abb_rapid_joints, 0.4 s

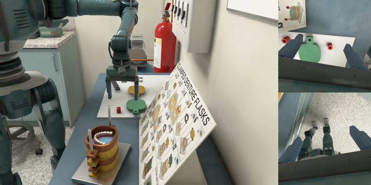R joints 119 47 -94 114 -65 98 -113, 378 -176 1225, 0 0 -100, 0 -100 0, 110. L joints 83 68 -104 113 -101 71 0, 395 309 954, 2 -2 -100, -74 -67 -1, 96. Torso joints 501. Base. Camera 1038 -150 1347, -69 58 -43, 65 76 0
T_ROB_R: MoveAbsJ [119.2,47.2,-94.4,113.7,-64.8,97.5,-112.5], vmax, fine, tool0;
T_ROB_R: g_MoveTo 110.0;
T_ROB_L: MoveAbsJ [83.1,68.0,-104.0,113.5,-101.4,70.9,-0.3], vmax, fine, tool0;
T_ROB_L: g_MoveTo 95.6;
Set_torso [501.5];
Set_base [0.0,0.0,0.0];

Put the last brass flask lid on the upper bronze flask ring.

T_ROB_L: MoveAbsJ [79.4,84.0,-105.4,118.3,-104.4,66.8,-7.3], vmax, fine, tool0;
Set_base [0.0,0.1,0.0];
